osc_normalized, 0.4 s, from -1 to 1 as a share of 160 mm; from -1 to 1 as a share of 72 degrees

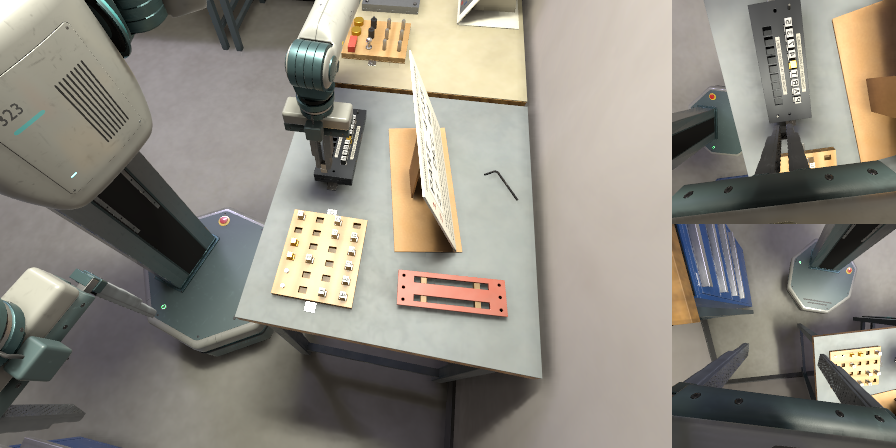R 393 -261 1074, 0 0 -100, 0 100 0, 128. L 427 249 889, 0 -1 -100, 97 26 0, 11. Base. Camera 701 -162 1540, -24 38 -89, 89 44 -5

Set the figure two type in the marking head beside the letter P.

[-0.001, 0.003, 0.001, 0.000, 0.000, 0.000, -1.00, -0.058, 0.172, -0.048, 0.000, 0.000, 0.000, 0.89, 0.000, 0.000, 0.000]
